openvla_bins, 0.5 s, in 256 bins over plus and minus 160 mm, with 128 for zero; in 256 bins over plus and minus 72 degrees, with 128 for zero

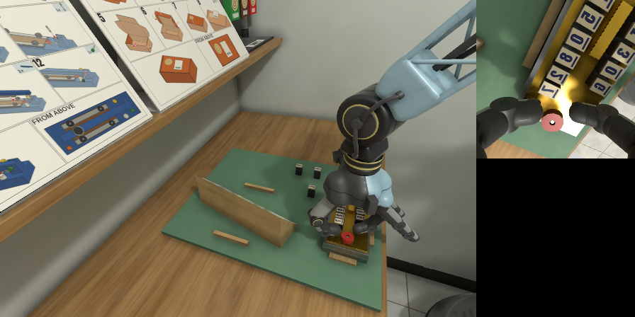R 232 158 549, 8 82 56, 100 -8 -3, 26, tips 0 -25 158, 30 125 157, 0 24 160, -30 122 159. Camera 511, -8 -82 -56

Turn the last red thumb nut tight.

120 139 113 128 128 128 28 128 125 129 128 128 128 128 127 128 128 128 128
